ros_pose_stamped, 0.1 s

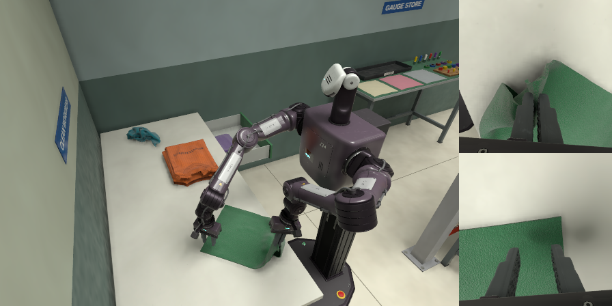R 609 -34 861, 0 0 -100, 70 -71 0, 34. L 371 138 941, 28 1 -96, 92 -30 26, 4. Base. Camera 789 726 1921, -29 -75 -60, -93 38 -3
right_pose: {position: {x: 0.6086, y: -0.0342, z: 0.8608}, orientation: {x: -0.926, y: -0.378, z: 0.002, w: 0.000}}
right_gripper: {position: 0.0338}
left_pose: {position: {x: 0.3713, y: 0.1383, z: 0.9408}, orientation: {x: 0.799, y: 0.585, z: 0.115, w: 0.080}}
left_gripper: {position: 0.0042}
base: {forward: 0.0000, left: 0.0000, turn_left: 0.000}

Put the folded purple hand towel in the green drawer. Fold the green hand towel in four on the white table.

right_pose: {position: {x: 0.6116, y: -0.0334, z: 0.8518}, orientation: {x: -0.919, y: -0.394, z: -0.001, w: 0.001}}
left_pose: {position: {x: 0.3708, y: 0.1378, z: 0.9406}, orientation: {x: 0.799, y: 0.585, z: 0.114, w: 0.079}}
left_gripper: {position: 0.0023}
base: {forward: 0.0000, left: -0.0001, turn_left: 0.000}
